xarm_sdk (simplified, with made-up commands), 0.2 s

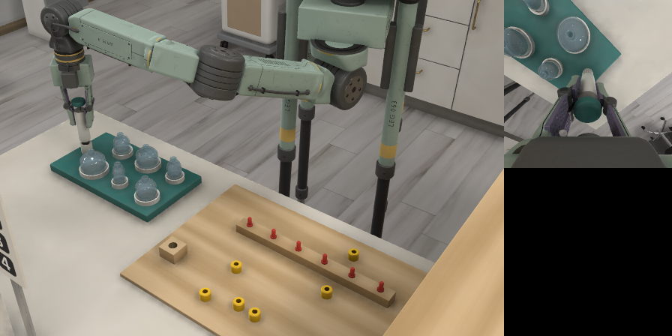R 468 -555 120, 0 0 -100, 34 -94 0, 26. Camera 1576 190 883, -78 -23 -58, -28 96 0
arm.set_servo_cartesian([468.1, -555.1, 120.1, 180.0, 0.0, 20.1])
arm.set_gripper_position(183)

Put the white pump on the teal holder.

arm.set_servo_cartesian([467.9, -555.3, 117.2, 179.8, 0.0, 20.1])
arm.set_gripper_position(0)
